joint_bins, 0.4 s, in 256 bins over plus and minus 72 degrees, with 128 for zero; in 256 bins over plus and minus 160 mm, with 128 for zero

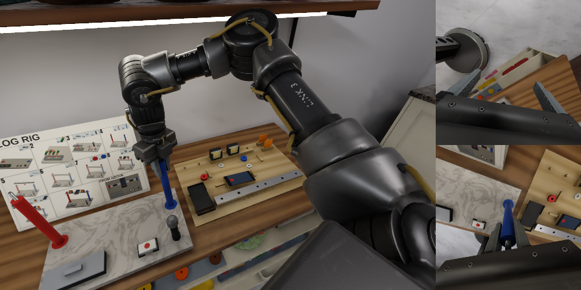R joints 114 21 -116 95 -71 21 -34, 552 -184 195, -1 0 -100, 29 -96 0, 23. L joints 144 64 -131 136 -81 21 93, 353 411 235, 0 0 -100, 89 46 0, 110. Torso joints 677. Base. Head -38 38. Camera 117 -54 625, 62 -49 -62, -62 -78 0

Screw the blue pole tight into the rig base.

128 128 127 128 129 128 212 43 128 128 128 128 128 128 128 255 129 128 128 128 128 128
